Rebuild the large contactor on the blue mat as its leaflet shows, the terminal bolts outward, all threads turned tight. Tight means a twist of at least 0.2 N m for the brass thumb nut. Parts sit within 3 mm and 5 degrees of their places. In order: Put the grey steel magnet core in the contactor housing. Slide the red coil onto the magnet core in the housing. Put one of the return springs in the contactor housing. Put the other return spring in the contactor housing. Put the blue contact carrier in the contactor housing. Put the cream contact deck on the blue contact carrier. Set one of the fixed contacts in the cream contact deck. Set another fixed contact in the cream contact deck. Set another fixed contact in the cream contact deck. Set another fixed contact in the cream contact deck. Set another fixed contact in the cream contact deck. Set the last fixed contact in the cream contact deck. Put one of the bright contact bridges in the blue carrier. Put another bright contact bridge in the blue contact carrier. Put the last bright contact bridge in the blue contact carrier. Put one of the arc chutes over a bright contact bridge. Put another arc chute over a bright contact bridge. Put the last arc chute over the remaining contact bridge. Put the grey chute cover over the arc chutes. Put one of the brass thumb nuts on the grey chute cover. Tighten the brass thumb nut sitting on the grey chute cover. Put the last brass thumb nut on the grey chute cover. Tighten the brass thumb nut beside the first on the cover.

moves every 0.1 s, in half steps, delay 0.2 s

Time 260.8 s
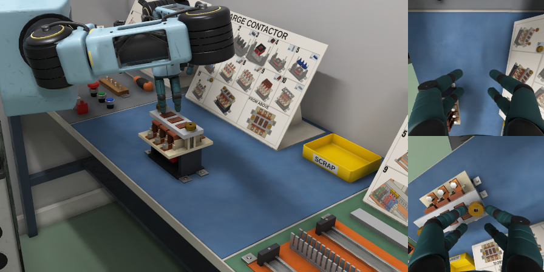C528 R480635547508600501483500599031t518476631i519524631m481523631r481476631e501569476 L482630591500600500580500560045t519531631i519470631m481470631r481530631e426547636

R498500498502506500500t500504499i500496499m500496499r500503499
R498500498502506500500t500511496i500484495m500483495r500516495
R498498498502508498500t500501500i500495500m500495500r500504500
R500498498500508498500t500499501i500502501r500502501
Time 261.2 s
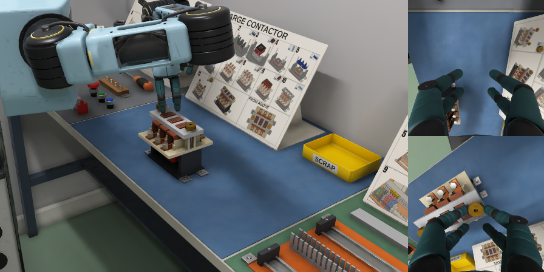C528 R480635547508600501485500599022t518481631i519519630m481517630r481482630e501570476 L482630591500600500580500560045t519531631i519470631m481470631r481530631e426547636

R498498496500516500500i500502501m500500503r500500503
R497500490500554500500m500499501r500502501
R496500484500598500500t500503499i500496499m500498499r500502499e498490502
R494500481500634500500t500514495i500480493m500483492r500516493
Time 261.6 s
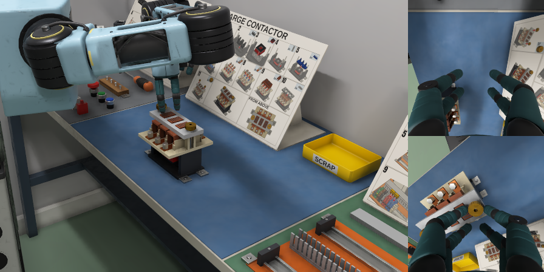C528 R480635547509600501495500600025t518479632i519520631m481513631r481485631e501569476 L482630591500600500580500560045t519531631i519470631m481470631r481530631e426547636

R489498479500652500500t500523490i500467484m500471483r500528484
R485498480500658500500t501526487i500463478m500468478r500532479
R482498482500662500500m500474481r500526482
R478498486500662500500r500526482e498490500
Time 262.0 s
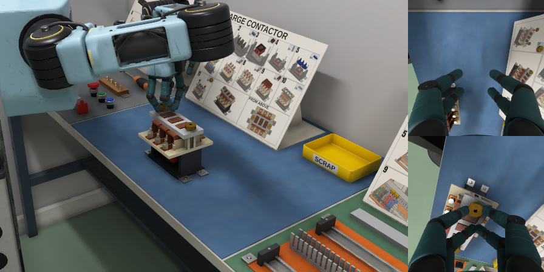C528 R479635544507600494565500576018t518483630i519517631m481504627r481494627e501568476 L482630591500600500580500560045t519531631i519470631m481470631r481530631e426547636

R475498493500664500500t500525488m500474482e498488500
R476498499500664500500e496486502
R474498503500664500500
R477498509500662500500
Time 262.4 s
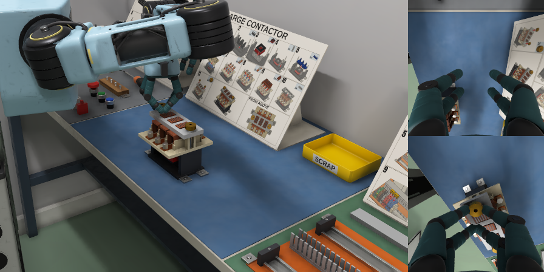C528 R475635542500600491600500499017t519483630i519516631m481504627r481494627e500566476 L482630591500600500580500560045t519531631i519470631m481470631r481530631e426547636

R479498513500662500500
R482498516502662500500
R486498520502664500500e494482503
R492498521502664500500e492476503
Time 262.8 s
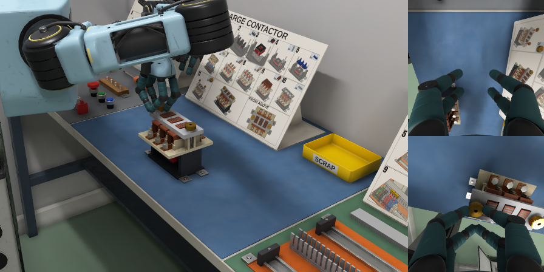C528 R472635544493600494564500423017t518483630i519517631m481504627r481494627e500565476 L482630591500600500580500560045t519531631i519470631m481470631r481530631e426547636

R497498523500664500500
R503498524500662500500
R507498521500662500500
R512498519502662500500
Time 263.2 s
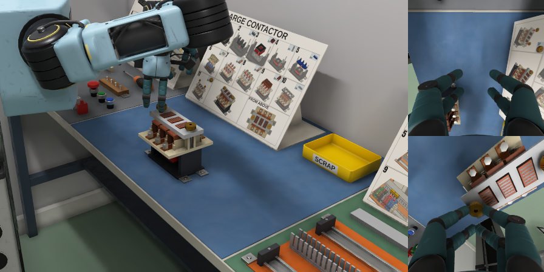C528 R471635548492600501482500402017t518483630i519517631m481504627r481494627e499561477 L482630591500600500580500560045t519531631i519470631m481470631r481530631e426547636

R516498516502664500500i500463477e488466501
R520498512502664500500
R521498508500664498500
R523498503500662498500
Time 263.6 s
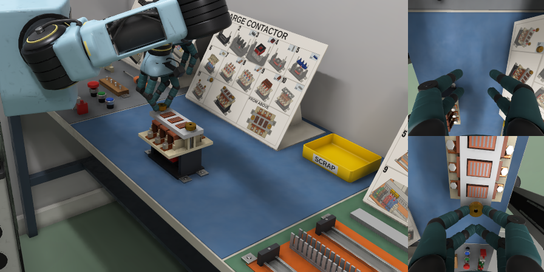C528 R473635551495600508413500451017t518483630i519517631m481504627r481494627e497557477 L482630592500600500580500560045t519531631i519470631m481470631r481530631e426547636

R522498497500662498500
R521498491502662500500e479460511
R519498488502654500500
R513498488500614500500
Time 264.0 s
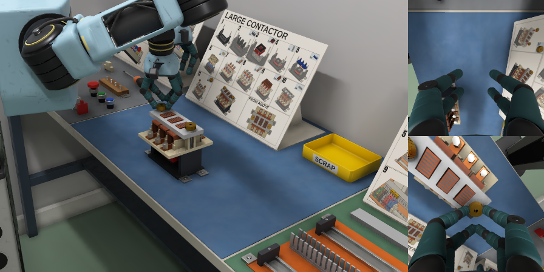C528 R477635551503600508407500535017t519483630i519517631m481504627r481494627e495551479 L482630592500600500580500560045t519531631i519470631m481470631r481530631e426547636

R507498493500568500500
hold
hold
hold
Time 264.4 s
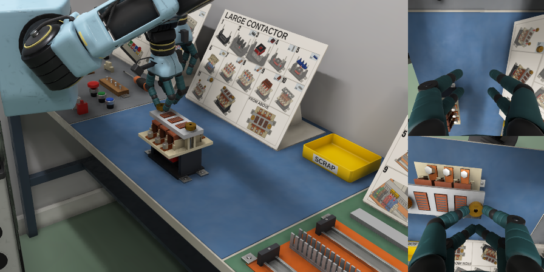C528 R479635550506600506435500576017t519483630i519517631m481504627r481494627e493547480 L482630591500600500580500560045t519531631i519470631m481470631r481530631e426547636

hold
R498498498500498498500t500519492i501471484m500480487r500521487
R496496500500488500500t500507498i500489496m500493496r500507496
R492496503500446500500t500499500i500501500m500501500r500499500
R487498508500400500500t500497500i500503500m500503500r500497500
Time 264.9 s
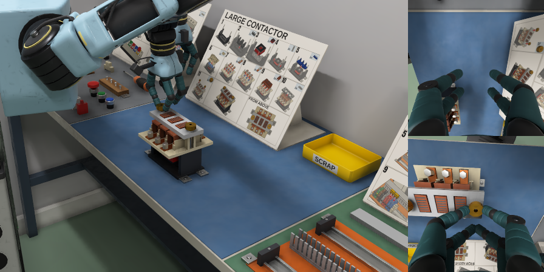C528 R479635550507600506435500576018t519483630i519517631m481504627r481494628e493547480 L482630591500600500580500560045t519531631i519470631m481470631r481530631e426547636

R481498508500364500500t500495500i500505500m500505500r500495500
R476500505500346500500t500493500i500506500m500513502r500489502
R476498501500340500500i500506500m500514503r500488503
R475500495500338500500t500499501i500502500m500512503r500489503e515534492
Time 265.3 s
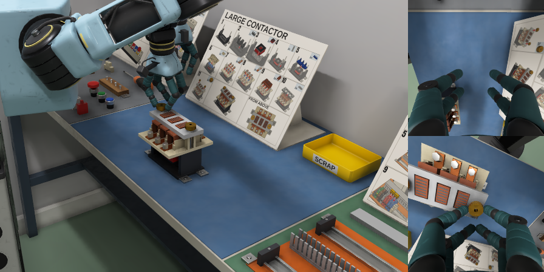C528 R477635551503600508406500535026t519479631i519521631m481508628r481490628e495552478 L482630591500600500580500560045t519531631i519470631m481470631r481530631e426547636

R477500491500336500500m500508502
R478500486500336500500t500502500r500496501
R480500484500336500500i500499500
R484498480500336500500
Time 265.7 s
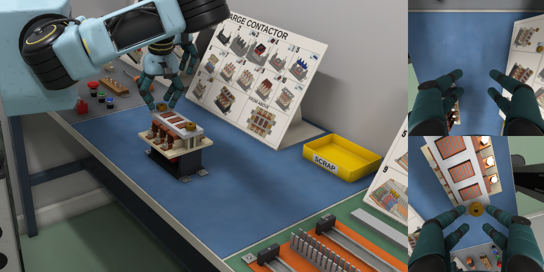C528 R473635551496600507413500451033t519476631i519525631m481521631r481478631e498557477 L482630591500600500580500560045t519531631i519470631m481470631r481530631e426547636

R489498477500336500500m500501500r500499500
R495500474500336500500e508524497
R501500476500336500500e506520497
R505500475500336500500e504518500
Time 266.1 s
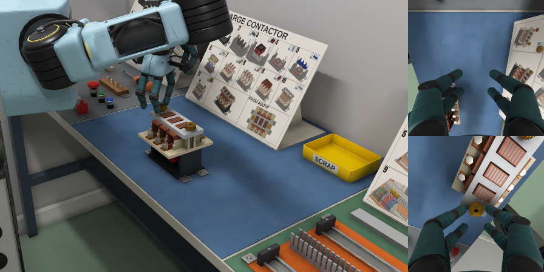C528 R471635548492600501483500402031t519477631i519524631m481523631r481477631e499562476 L482630591500600500580500560045t519531631i519470631m481470631r481530631e426547636

R510498479500336500500e504518500
R514498482500336500500e504516500
R516498486500336500500e504514500
R519500490498336500500e504512502
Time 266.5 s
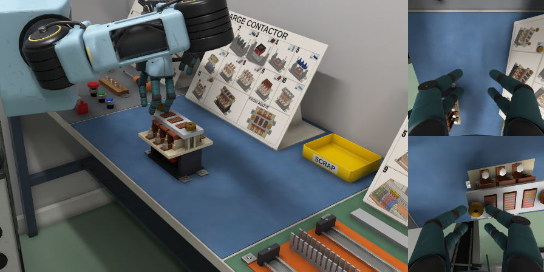C528 R472635544494600495565500424031t519477631i519524631m481523631r481477631e500565476 L482630591500600500580500560045t519531631i519470631m481470631r481530631e426547636

R521500493498336500500e502512504
R522500499498336500500e504510498
R521500504500336500500e502508498
R519498508500336500500
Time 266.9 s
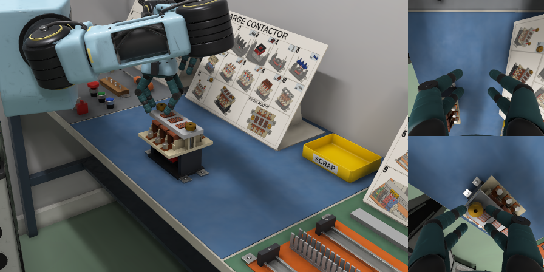C528 R476635543500600491600500502031t519477631i519524631m481523631r481477631e500567476 L482630591500600500580500560045t519531631i519470631m481470631r481530631e426547636

R516498512500336500500
R512500517500336498500
R509500521500336498500
R502500520500344498500
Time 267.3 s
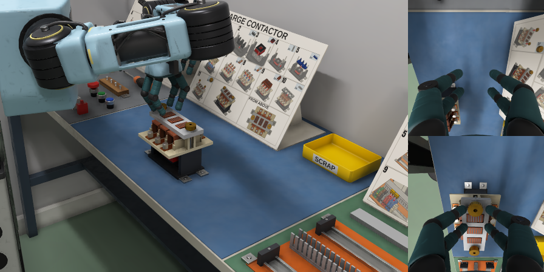C528 R479635544506600495562500578031t519477631i519524631m481523631r481477631e501568476 L482630591500600500580500560045t519531631i519470631m481470631r481530631e426547636

R500500516500386500500
R499498508500434500500
R498498502500472500500
hold
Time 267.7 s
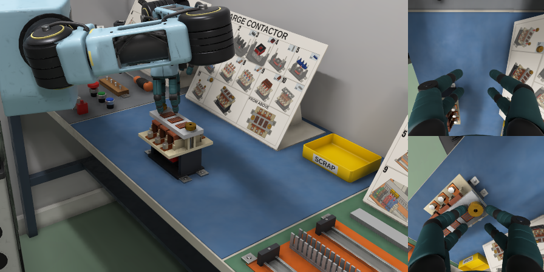C528 R480635547509600501491500600031t519477631i519524631m481523631r481477631e501570476 L482630591500600500580500560045t519531631i519470631m481470631r481530631e426547636

R498500498
hold
Rt500505500i500494500m500494500r500506500
R500500498500502500500t500504500i500496499m500496499r500504499
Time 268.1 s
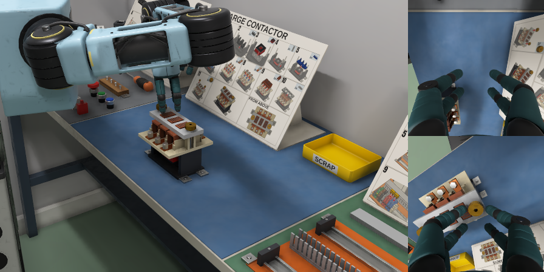C528 R480635548509600502483500599031t519477631i519524631m481523631r481477631e501570475 L482630591500600500580500560045t519531631i519470631m481470631r481530631e426547636

R500500498500504500500t500510497i500484495m500484495r500517495
R500500498500506500500t500504500i500495500m500495500r500505500
R498500498500508500500t500499501i500502501r500503501
R498500498m500500502r500500502
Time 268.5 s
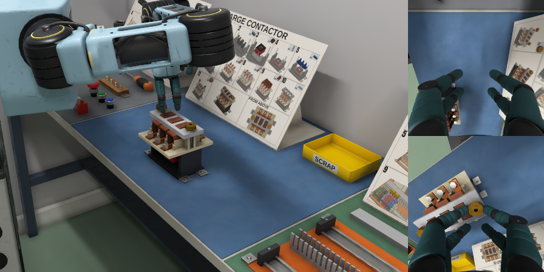C528 R480635547509600501485500599020t519482630i519518630m481513629r481487629e501570475 L482630591500600500580500560045t519531631i519470631m481470631r481530631e426547636

R498502496500514500500t500504499i500494498m500497499r500504499
R497500492500554500500t500515494i500478491m500482491r500519491e498492504
R496500484500600500500t500523489i500466482m500470482r500530482e498490502
R494498481500634500500t500525487i500464478m500470480r500529479e497488506
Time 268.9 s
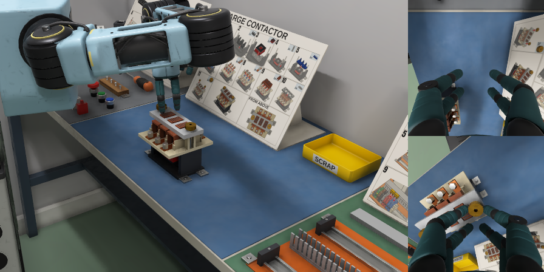C528 R480635547509600501494500600019t519482631i519518630m481510629r481491629e501570476 L482630591500600500580500560045t519531631i519470631m481470631r481530631e426547636

R489498479500652498500t500525487i500464478m500474483r500525482e498490502
R484498482500658498500e498490504
R482498484500662500500r500525483e498492502
R478498488500662500500e498492502
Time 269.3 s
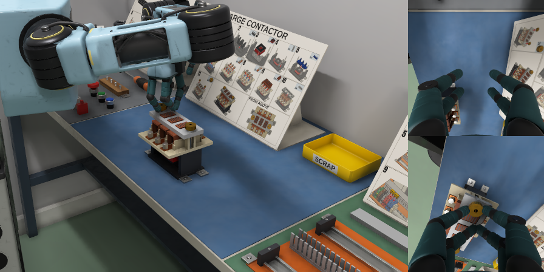C528 R479636544507600494564500577017t519483630i519517630m481505627r481496627e501568476 L482630591500600500580500560045t519531631i519470631m481470631r481530631e426547636

R477498493500664500500e498492500
R476498499500664500500
R476498505500664500500
R477498509500664500500
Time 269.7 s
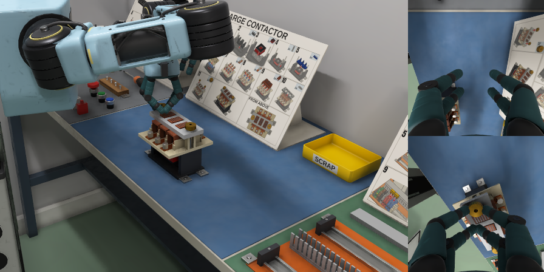C528 R475636542500600491600500500017t519483630i519517630m481505627r481495627e500567476 L482630591500600500580500560045t519531631i519470631m481470631r481530631e426547636

R479498513500662500500e498488500
R484498518500662500500e496482500
R488498520502662500500
R493498523502664498500
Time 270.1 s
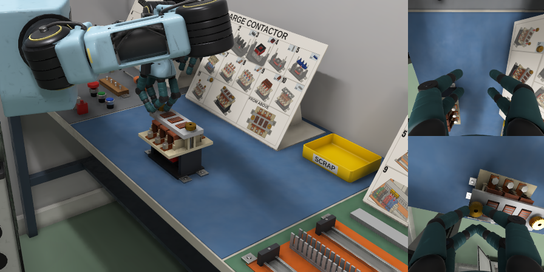C528 R472636544493600494565500424017t519483630i519517630m481505627r481495627e500565477 L482630591500600500580500560045t519531631i519470631m481470631r481530631e426547636

R497498523502664498500
R503498524502664500500
R509498521502664500500e492474501
R512498519502662500500e490470503
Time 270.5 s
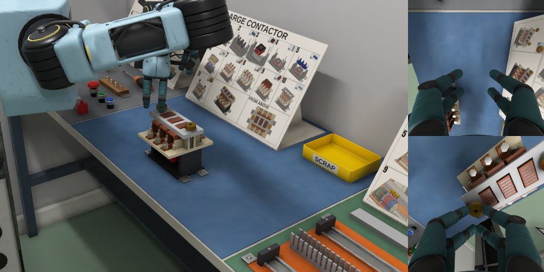C528 R471636548492600501482500402017t518483630i519517630m481505627r481495627e499563477 L482630592500600500580500560045t519531631i519470631m481470631r481530631e426547636

R516498516502662500500e488466503
R520498512502662500500
R523498507502662500500
R522498501500662500500
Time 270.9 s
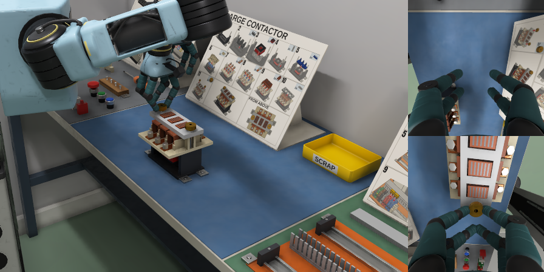C528 R473636551496600507413500450017t519484630i519517630m481505627r481495627e498558477 L482630592500600500580500560045t519531631i519470631m481470631r481530631e426547636

R524498497500664500500
R521498491500664498500e481460512
R519498488500656498500e480460515
R513496490500614498500
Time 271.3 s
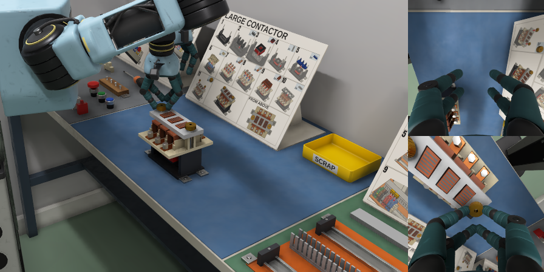C528 R477636551503600508406500535017t519484630i519517630m481505627r481495627e496553478 L482630592500600500580500560045t519531631i519470631m481470631r481530631e426547636

hold
R502498496500528500500
hold
Rt500524489
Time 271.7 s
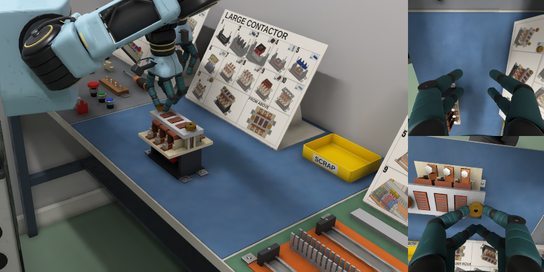C528 R479636550507600506434500575017t519483630i519517630m481505627r481495627e494549480 L482630591500600500580500560045t519531631i519470631m481470631r481530631e426547636

hold
Rt500518492i500471485m500480488r500520488
R498496498500498500500t500507498i500489497m500493497r500507497
R498496500500488500500t500499500i500501500m500501500r500499500
R492496503500448500500t500497500i500503500m500503500r500497500
R487496508500402500500t500495500i500505500m500505500r500495500
